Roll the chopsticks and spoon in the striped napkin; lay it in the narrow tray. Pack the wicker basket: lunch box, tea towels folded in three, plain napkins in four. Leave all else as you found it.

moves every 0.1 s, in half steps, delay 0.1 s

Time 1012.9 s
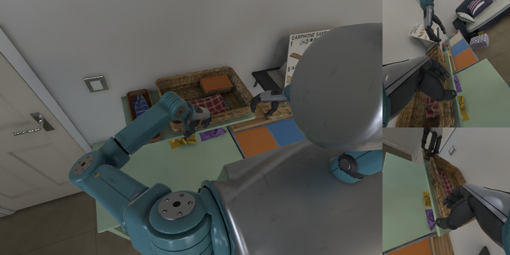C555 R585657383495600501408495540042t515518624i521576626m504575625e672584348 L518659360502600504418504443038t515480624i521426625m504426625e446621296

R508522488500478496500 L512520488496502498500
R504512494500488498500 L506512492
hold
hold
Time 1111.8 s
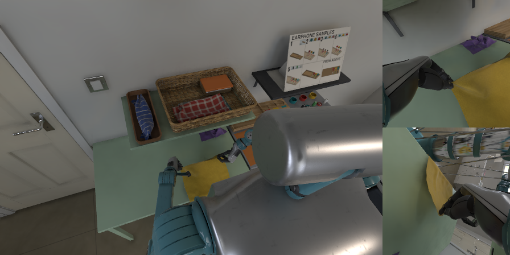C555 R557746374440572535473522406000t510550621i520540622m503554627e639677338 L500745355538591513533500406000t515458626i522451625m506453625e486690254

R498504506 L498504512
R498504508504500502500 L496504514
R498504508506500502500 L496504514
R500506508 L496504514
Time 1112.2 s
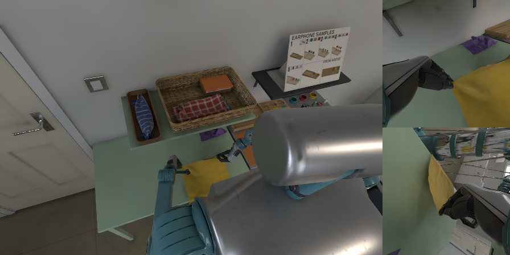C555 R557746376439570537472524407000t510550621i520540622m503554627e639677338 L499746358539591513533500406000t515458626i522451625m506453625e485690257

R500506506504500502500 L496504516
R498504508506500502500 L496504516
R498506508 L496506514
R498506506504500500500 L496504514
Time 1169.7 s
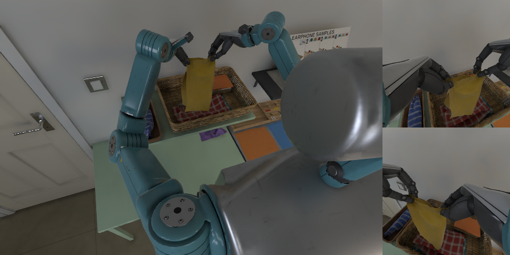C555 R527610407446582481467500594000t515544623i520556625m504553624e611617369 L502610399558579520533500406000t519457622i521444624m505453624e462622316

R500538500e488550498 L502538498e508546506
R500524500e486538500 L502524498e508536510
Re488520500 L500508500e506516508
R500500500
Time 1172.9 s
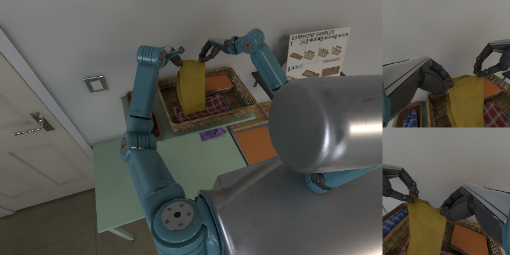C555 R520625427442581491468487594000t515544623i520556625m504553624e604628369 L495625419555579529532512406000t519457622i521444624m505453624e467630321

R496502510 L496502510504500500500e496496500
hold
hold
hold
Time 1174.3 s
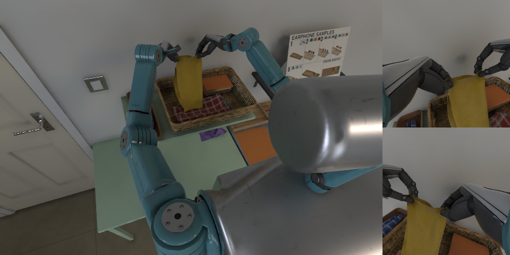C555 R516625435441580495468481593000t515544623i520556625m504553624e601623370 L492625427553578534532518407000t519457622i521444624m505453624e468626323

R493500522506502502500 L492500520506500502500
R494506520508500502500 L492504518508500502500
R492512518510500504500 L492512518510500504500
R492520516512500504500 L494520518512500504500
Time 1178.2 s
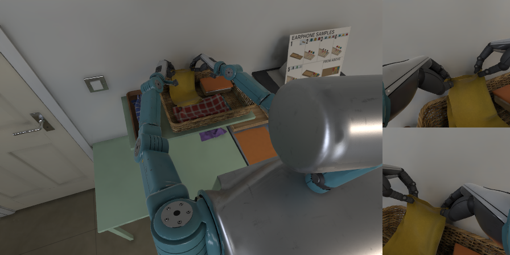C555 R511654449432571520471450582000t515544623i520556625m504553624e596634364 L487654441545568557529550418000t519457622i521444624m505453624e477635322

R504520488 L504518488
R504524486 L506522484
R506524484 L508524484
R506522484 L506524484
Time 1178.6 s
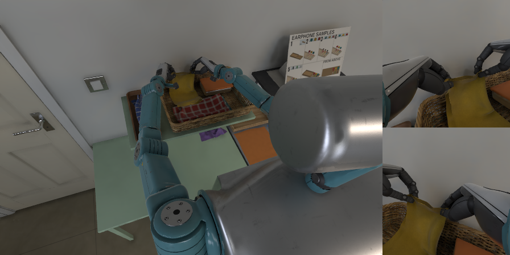C555 R512657447433571520471450582000t515544623i520556625m504553624e597637362 L488657438545568557528550418000t519457622i521444624m505453624e476639320

R508524482 L506524482
R508522480 L506522480498500500500
R508522480498500500500 L508520480
R507522478496500498500 L507520478496500498500
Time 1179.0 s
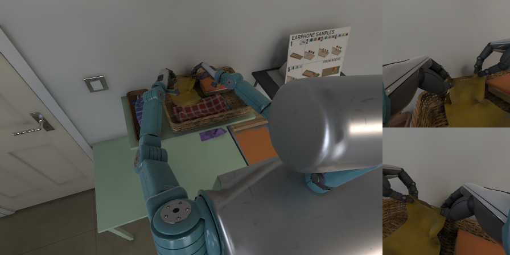C555 R513662443432571520472450582000t515544623i520556625m504553624e600643359 L489662435545569557529549418000t519457622i521444624m505453624e476644316

R507522476494500498500 L509522476494500498500
R507520476494500498500 L509520476494500498500
R507518476 L507520476496500498500
R507518478496500498500 L507520478496500498500
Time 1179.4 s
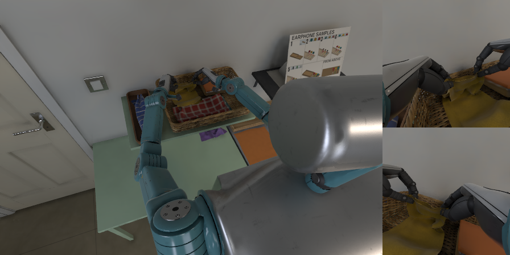C555 R515666438433572517471454584000t515544623i520556625m504553624e602648356 L491666430546570555529546416000t519457622i521444624m505453624e476649311

R509518478494500498500 L507518478496500498500
R508516480494500498500 L508514480494500498500
R508514480494500498500 L508514480494500498500
R506512480494500498500 L506512482494500498500
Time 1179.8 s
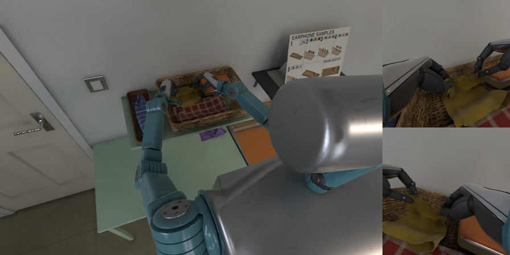C555 R517670433434574515471457585000t515544623i520556625m504553624e604652353 L492670425547571552530543415000t519457622i521444624m505453624e476653307

R506514482494500498500 L506514480492502498500
R506512482494500498500 L506510482494502498500e490506486
R506510482492500498500 L506512482494500496500e488504486
R506510482492500496500 L506510484494500496500e488504488
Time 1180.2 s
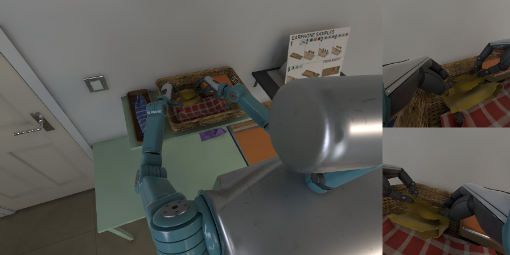C555 R518673429435575512470461587000t515544623i520556625m504553624e606655350 L494673421548573548530538413000t519457622i521444624m505453624e475655304

R504510484 L506508484494500498500e490502490
R502506490496500498500 Le492502494
L502502496498500500500
hold
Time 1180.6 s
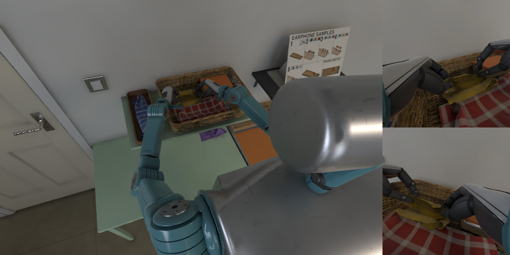C555 R519675426437577508470465589000t515544623i520556625m504553624e607656348 L494675417549574546531535411000t519457622i521444624m505453624e473656302

hold
hold
hold
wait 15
R502502496502500498500 L502500496500498504500
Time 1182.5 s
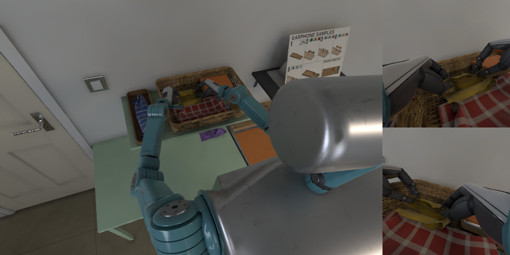C555 R519675426437577508470466589000t515544623i520556625m504553624e607656349 L495675417549574546531534411000t519457622i521444624m505453624e473656302

R504502490e510504496 L504502492498498506500
R504504488502502498500e512504496 L506504488498498508500
R504504488502502496500e512504498 L506502488498496510500
R504504488502502496500e512504498 L504502488498496508500
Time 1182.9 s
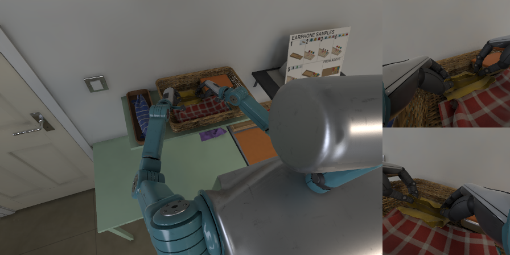C555 R520675424438578510470465589000t515544623i520556625m504553624e608657348 L495675415545577546531535411000t519457622i521444624m505453624e474657301

R504504488502500496500e510504496 L504504488496496508500e498504492
R502502488504500496500e506504494 L504504490498498508500e492500492
R502502488504502496500e504506492 L506504488498498510500e494502492
R504504488502502496500e506506494 L506504488498496510500
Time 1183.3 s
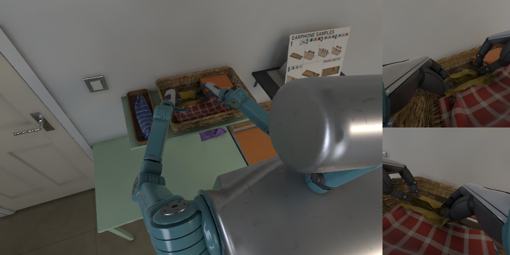C555 R520676422441580512469464588000t515544623i520556625m504553624e610658347 L496676413539580546531535412000t519457622i521444624m505453624e474659299

R504504488502502496500e508504496 L506502490498496508500
L504502494
hold
R500502500
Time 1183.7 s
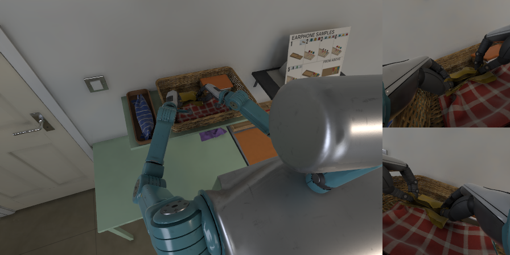C555 R521676420442581513470464588000t515544623i520556625m504553624e611659346 L497677411534582545531536412000t519457622i521444624m505453624e475660297

hold
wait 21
R500498500t502512495i500488496 L500498500i499512495
Rt501506497i500492497m500499499 L500498498498500502500t498489496i499508498m499501499
R500498500t500497500i500499499m500503500 L500496498t497501500i500501500m499493500
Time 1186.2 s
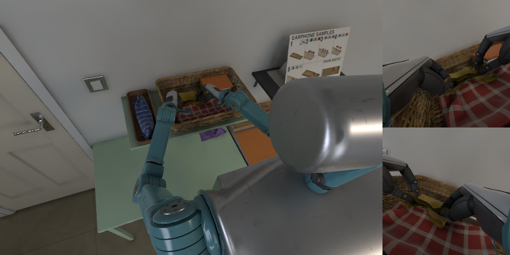C555 R521677420442581513470464588000t515544623i520556625m504553624e611659346 L497677411534582545531536412000t519457622i521444624m505453624e475660297

R500498498t500493501i500502500m500505501 L500498500500498502500t497507502i500498501m499489501
Rt500489502i500506501m500508502 L500498500500498502500t497511502i500495501m500486502
R500498500i500505501m500505501 Lt498508501i500496501m500492501
R500498500t500493501i500506500m500505500 L502498500500500502500t499507500i500495500m500494500
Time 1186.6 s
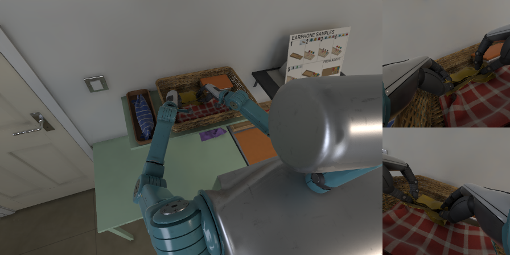C555 R521676419442581513470464588005t515537624i521557625m504558625e611659346 L497676411532583545531536412006t516463624i521442625m504443625e476660298

Rt500498500i500501500m500501500 Lt500502500i500498500m500498500
Rt500496500i500504500m500505500 L500498500498500502500t500504500i500495500m500496500
hold
Rm500503500 L500500500
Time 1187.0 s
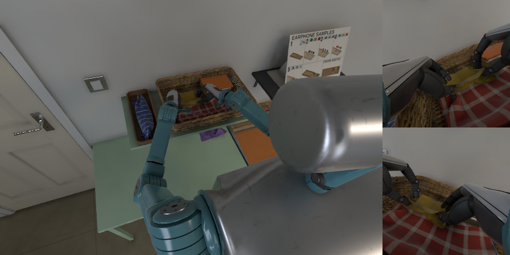C555 R521676419442581513470464588016t515531624i521562626m504562625e611659346 L497676411531584545531536412017t515469624i521437625m504437625e476660298

hold
hold
hold
R504498496498500500500 L502500494
R508498492496500498500t500499500i500501500 L502498490498498502500t500501500m500499500
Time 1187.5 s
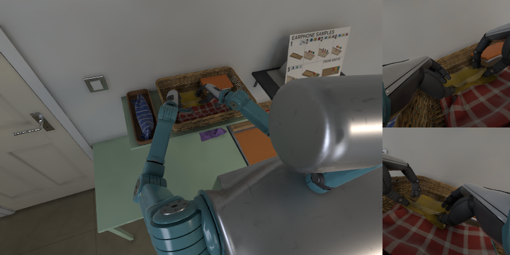C555 R521676419442581513470464588021t515529625i521565626m504565625e611659346 L497676411531584544530535412022t515471624i521434625m504435625e476660298

R510498490 L502498486496498502500
R510498488496500498500m500501500 L502496486494500500500
R510496488 L502496486
R510496490496500500500t500499500 L502496488496498502500t500501500i500499500
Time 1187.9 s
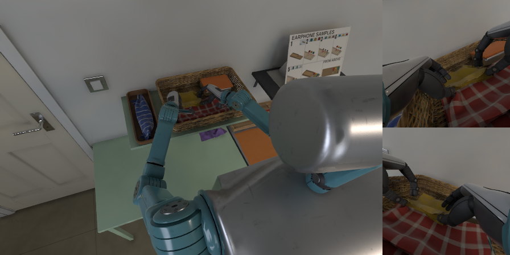C555 R523675417443582511469467589023t515528625i521566626m504566625e613659345 L497675408530586542531533411023t515472624i521434625m504434625e476660297

R510496492 L502496488496498502500
R510494490496500498500 L504492488496500500500
R510490490494500498500 L502490486494500498500
R510488490494500498500i500501500m500501500 L500486486494500498500m500499500
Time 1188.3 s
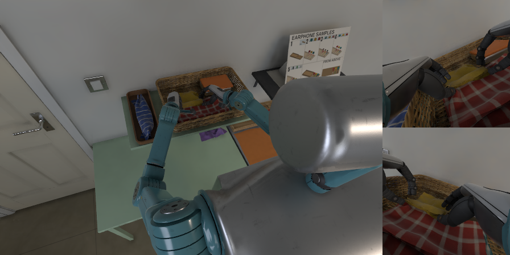C555 R525674415444582509469469590024t515527625i521566626m504566625e615660344 L498674405529587540531531410024t515473624i521433625m504434625e475661296

R512482492494498496500 L500480488494500498500
R512474492494498496500t500499500 L500474488492500498500t500501500
R514468492494500498500 L500470488492500498500
R512466492492500498500 L500468488494500498500i500499500
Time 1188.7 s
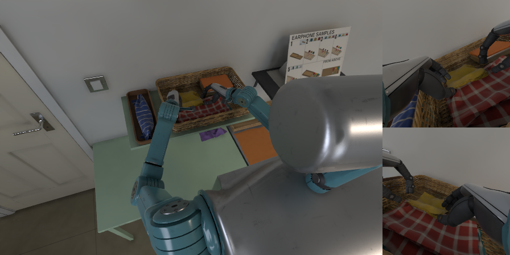C555 R528670413445584505468474591025t515527624i521567626m504567625e617659346 L498670402531588535532526409025t515473624i521433625m504433625e474660296

R514466490492500498500 L500466486494500498500
R514466490494500498500 L502466484492500498500
R516466488494500498500 L502466482492500498500
R516464488494500496500 L502464482494500496500
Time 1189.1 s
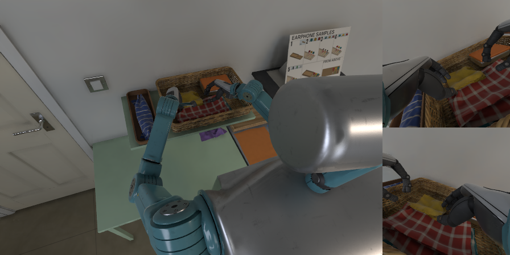C555 R531662410446584501468479592025t515526624i521567626m504567625e619657348 L498663399532590531532521408026t515473624i521433625m504433625e472658298

R518462488494500496500 L502462482494500496500
R518462486494500498500 L502462480494500498500
R520460486492500498500 L501460478494502498500
R522458483492500498500 L501458478494502498500
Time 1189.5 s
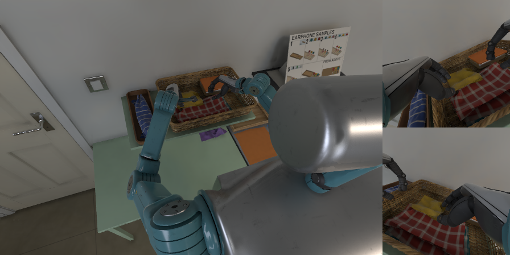C555 R535655407448585497468484593025t515526624i521567626m504567625e620655350 L498655394533590527533516407026t515473624i521432625m504433625e471656300

R522456481494500498500 L501456476492500498500
R522456481494500498500 L501454476492500498500
R524454481494500498500 L503452474494500498500
R522456483494498496500 L503456476494500498500
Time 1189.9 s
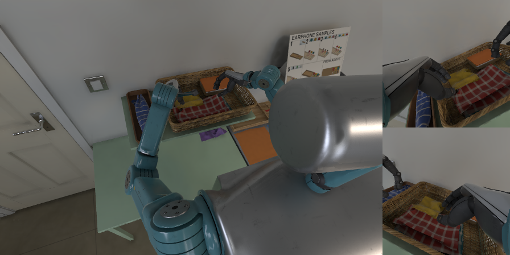C555 R539645403449586493468488594025t515526624i521567626m504567625e622652353 L498645389535591523533511406026t515473624i521432625m504433625e469653303

R514470490 L502472484
hold
hold
hold
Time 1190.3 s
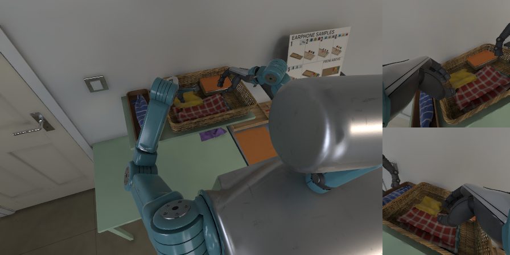C555 R542640401450586491467491594025t515526624i521567626m504567625e623649356 L499640386535591521533509406026t515473624i521432625m504433625e468650306

R500504500 L500504500
R500516500e502516502 L500516500e498516502
R500534500e500536502 L500534500e500536504
R500548500e496550500 L500548502e504550502
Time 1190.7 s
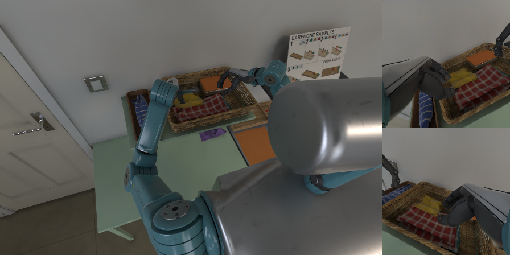C555 R542643401450586491467491594025t515526624i521567626m504567625e623650356 L499643386535591521533509406026t515473624i521432625m504433625e468651305

R498554502e498552496 L500554502e506554498
R500552500e498550496 L500552500e506552498
R500546500e498546500 L500546500e504546502
R500540500e496544502 L500540500e502544506
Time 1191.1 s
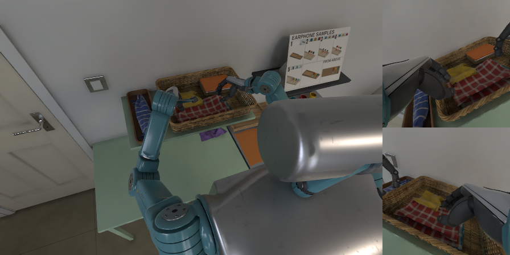C555 R542654401450586491467491594025t515526624i521567626m504567625e623661355 L499654386536591521533509406026t515473624i521432625m504433625e469662305

R500542500e496546502 L500540500e502544506
R500536500e496544504 L500536500e502544508
R500522498e494534508 L500524500e504534512
L500508500
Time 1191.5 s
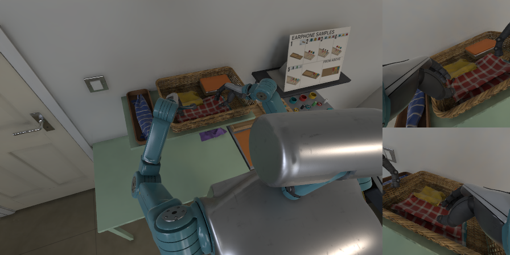C555 R542662401450586491467491594025t515526624i521567626m504567625e622671356 L499662386535591521533509406026t515473624i521432625m504433625e470672306

R500500500
hold
hold
L500502500
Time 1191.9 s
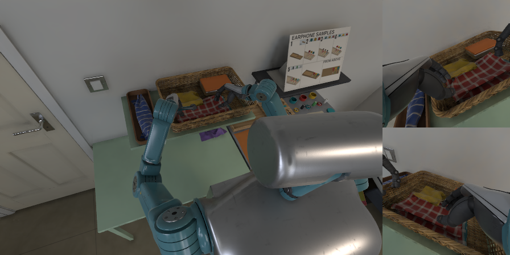C555 R542662401450586491467491594025t515526624i521567626m504567625e621673357 L499662386535591521533509406026t515473624i521432625m504433625e470674307

R492502508t500501500i500499500m500499500 L500496498498500498500
R471502523504502498500 L500486488498500496500
R451500537508502496500t501502500i500498500 L498476482498500494500
R445502541508502496500t501506499i500496499m500498499 L496476480496500494500
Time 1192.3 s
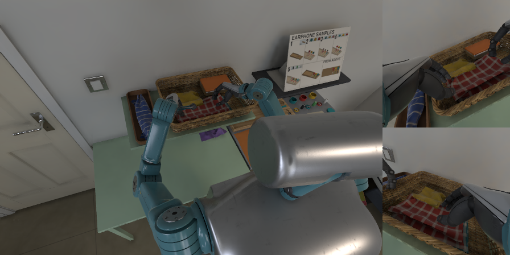C555 R538662404451587493468490594024t515527625i521566626m504566625e619672357 L499660385537591520533507406026t515473624i521432625m504433625e470674308

R447502541508502496500t500501500i500499500m500499500 L496476480496500492500
R451504537510502498500t500504499i500497499m500498500 L500480480496500492500e490490504
R453504535510500498500t500499500i500499500m500500501 L499484478496500494500e482490500
R455506533510500496500t500501500m500499500e474474517 L497488476494500494500e480492496
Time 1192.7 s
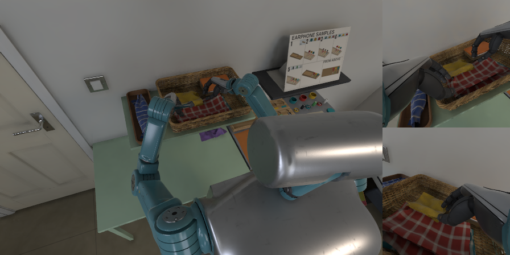C555 R527663413454589499468485594018t515531624i521563625m504565625e610668361 L498655380542589517533503406026t515473624i521432625m504433625e469672309

R457506533510502496500t500505499i500497499m500498499e485466522 L497492476496502492500e478494489
R461506531508502496500t500502500i500498500m500496499e488466520 L499498474500504492500e471500477
R463508527508502498500t500502500m500498500e484472516 L499504470502506492500m500499500e467504467
R465508525510502498500t500498501i500502501m500500501 L499506466502506490500e465504461
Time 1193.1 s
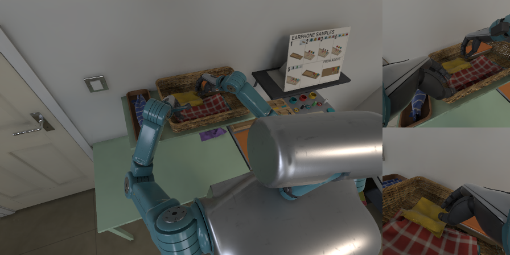C555 R518664420457590504468480593013t515533624i521561625m504562625e605661365 L498654375547587515532500405026t515473624i521432625m504433625e464671306

R467508523510502496500t500500501i500499500m500499500 L499508462502506490500t500501500e467508457
R468508521508502496500t500504499i500497499 L499510460502506490500e479514456
R470512519508502498500t500501500i500499500m500499500 L501510460502506490500i500499500
R472520519t500501500 L501510460502506490500
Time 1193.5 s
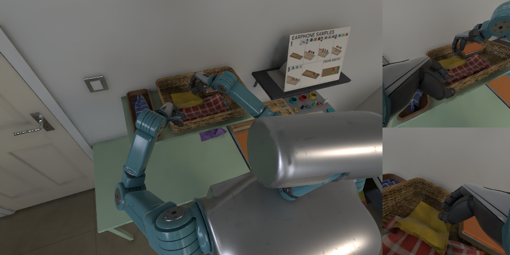C555 R511666425459591510469476592011t515534624i521559625m504561625e599657366 L498656366553583515527499404027t515474624i521432625m504432625e457673298

R474530519502500500500t500505499i500498500m500499500 L501512462502506490500m500499500
R474538515t500502500i500497500m500496500 L501512464502506490500
R478540513t500502500i500498500m500499500 L499512464502506490500t501501500
R484538510t500498501i500500501m500499500 L499512466502506490500
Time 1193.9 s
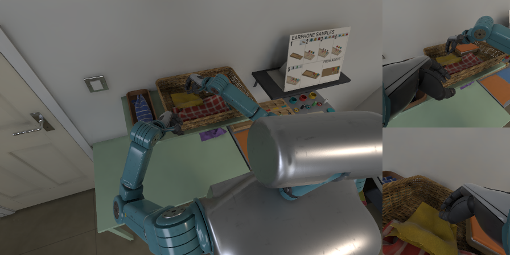C555 R505673429460591511469475591006t515537624i521558625m504559625e594657365 L499658358560579514523499403028t515474624i521432625m504431625e457677289

R490532508t500501500i500499500m500499500 L501510470502506490500
R494524504t501508498i500494498m500496499 L501508476502506490500
R498518502t500501500i500498500m500497500 L500508480502506490500i500499500
R500516502t500504499i500497499m500499499 L500506486504506490500
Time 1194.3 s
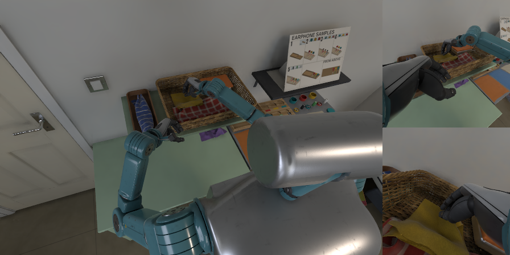C555 R503679430459591512469474591001t516540623i521555624m504557625e591658364 L499660352566574512519499402029t515475624i521431625m504431625e458681280

R500514502t499497501i500502501m500500501 L500504492502506492500
R500512502
R500508500
R500506500
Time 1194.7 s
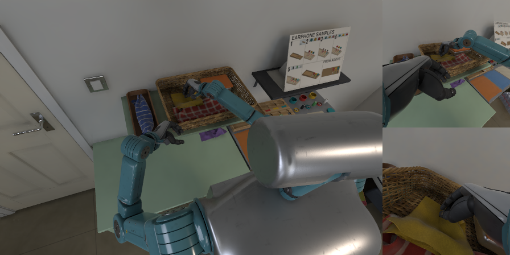C555 R504682431460591512469474591003t515538624i521556625m504557626e591659363 L499660351570571511516500401029t515475624i521431625m504431625e459683276

hold
R500502500
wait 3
R500502500
R500506500
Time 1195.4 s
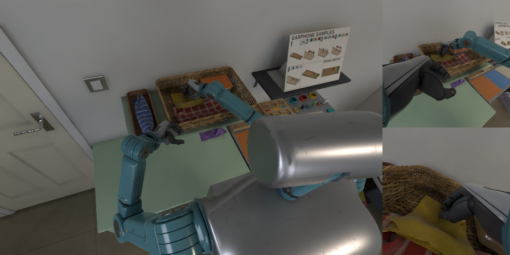C555 R504682431460591512469474591003t515538624i521556625m504556626e591659363 L499660351570571511516499401029t515475624i521431625m504431625e459683276

R500506500
R500504500
hold
hold
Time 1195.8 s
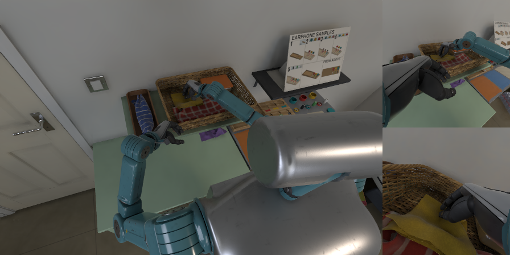C555 R504683431460591512469474591003t515538624i521556625m504556626e591659363 L499660351570571511516499401029t515475624i521431625m504431625e459683276

hold
R500502500
R500504500
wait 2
R498502502
R498502504t500499500
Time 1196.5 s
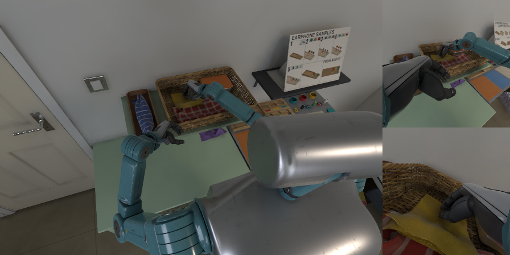C555 R504684431459591512469474591003t515538624i521556625m504556626e591659362 L499660351570571511516499401029t515475624i521431625m504431625e459683276

R498502506
R496502508
R496502510
R496502510t500499501
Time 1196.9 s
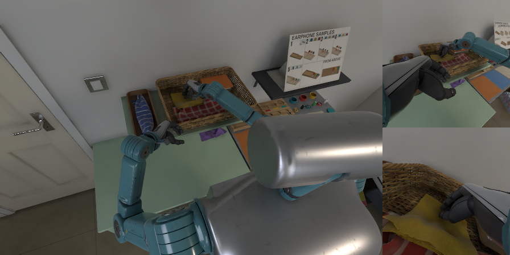C555 R503684432459591512469474591003t515538624i521556625m504556626e590658363 L499660351570571511516499401029t515475624i521431625m504431625e459683276

R496502510m500500499
R496502512
R494502514
R494502514t499499500
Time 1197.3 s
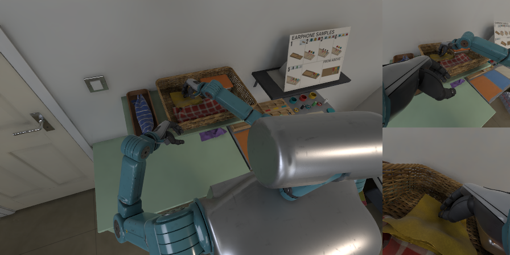C555 R502684434459591512469474591004t516537625i521556625m504556625e588656363 L499660351570571511516499401029t515475624i521431625m504431625e459683276

R492502514
R494502516e488476508
R492502520t498499500e486470508
R494502520e484472506
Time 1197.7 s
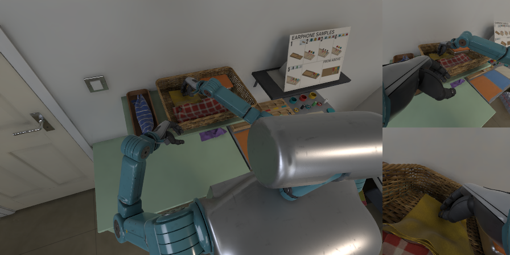C555 R501684437460591511469474591004t516537625i521556625m504556625e585653364 L499660351570571511516500401029t515475624i521431625m504431625e459683276

R494502512e488484502
R498502504
hold
hold
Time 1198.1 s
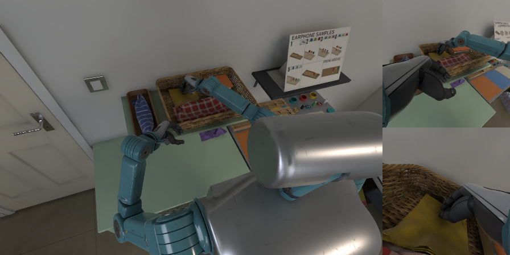C555 R500684439460591512469474591004t515537624i521556625m504556625e583649365 L499660351570571511516499401029t515475624i521431625m504431625e459683276

R500494500
R502484500t499498500i500501500m500501501
R502476500t500499500
R502474498
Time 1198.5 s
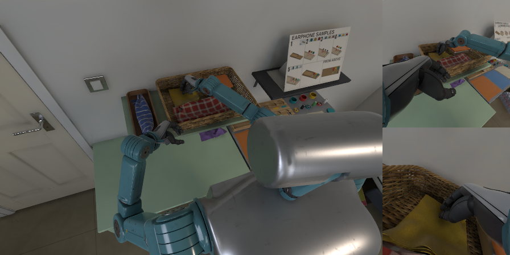C555 R500682439460591512469474591005t514537625i521556625m504556625e584649365 L499660351570571511516499401029t515475624i521431625m504431625e459683277

R504476498t501500500
R506474496i500501500m500501500e514492510
R510472494496500500500e518492512
R514470490492498502500t500499500i500501500e522496511
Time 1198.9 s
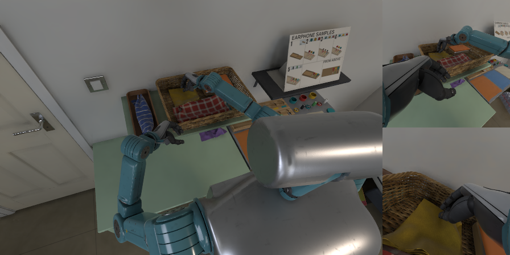C555 R501677439460591512469474591006t515536624i521557625m504557626e586648366 L499660351570571511516499401029t515475624i521431625m504431625e459683276

R522472485492498504500
R528468479492498504500i500501500m500501500
R535468473492498502500t500499500
R539466469492498502500t500499500i500502500m500502500
